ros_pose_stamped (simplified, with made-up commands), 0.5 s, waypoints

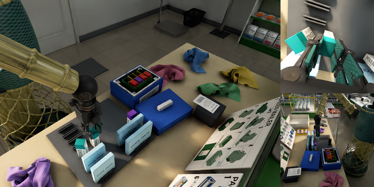R 697 -296 115, 0 0 -100, 49 87 0, 27. Base. Camera 968 -676 756, -16 70 -69, 96 28 6
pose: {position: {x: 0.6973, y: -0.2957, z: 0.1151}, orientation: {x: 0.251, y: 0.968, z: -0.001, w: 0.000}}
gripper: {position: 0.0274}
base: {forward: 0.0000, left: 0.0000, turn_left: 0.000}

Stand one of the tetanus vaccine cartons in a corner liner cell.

pose: {position: {x: 0.6969, y: -0.2959, z: 0.1448}, orientation: {x: 0.251, y: 0.968, z: -0.001, w: 0.000}}
gripper: {position: 0.0212}
